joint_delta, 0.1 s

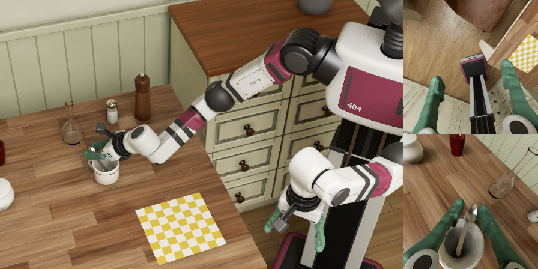R joints -1 43 52 -13 -52 -81, 267 -727 97, 0 -81 -59, -100 0 0, 25. L joints 91 -5 31 -162 114 -149, 523 -66 387, 0 0 -100, 0 -100 0, 100. Torso joints 840. Camera 1413 52 1532, -66 -26 -70, -40 91 5

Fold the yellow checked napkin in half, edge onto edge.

R495502514504491498500 L499500501500501500500
